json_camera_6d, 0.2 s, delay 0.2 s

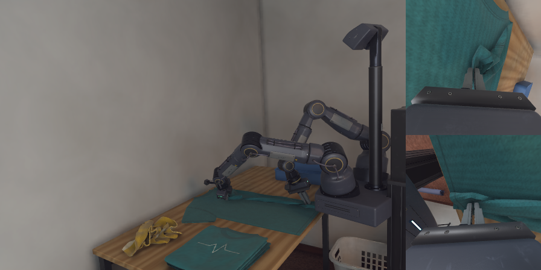R 531 340 1616, 51 85 12, -71 34 62, 5. L 131 351 1786, 20 64 74, 31 -76 58, 4. Base. Camera 1404, -8 -99 -15
{"right": {"position": [0.531, 0.340, 1.616], "rotation": [-0.481, 0.404, -0.778, -0.710, 0.341, 0.616], "gripper": 0.005}, "left": {"position": [0.131, 0.351, 1.786], "rotation": [-0.931, -0.114, 0.346, 0.307, -0.758, 0.576], "gripper": 0.004}, "base": [0.000, 0.000, 0.000]}

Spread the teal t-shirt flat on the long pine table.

{"right": {"position": [0.532, 0.339, 1.616], "rotation": [-0.481, 0.404, -0.778, -0.710, 0.341, 0.616], "gripper": 0.014}, "left": {"position": [0.131, 0.351, 1.787], "rotation": [-0.931, -0.115, 0.346, 0.308, -0.757, 0.577], "gripper": 0.014}, "base": [0.000, 0.000, 0.000]}
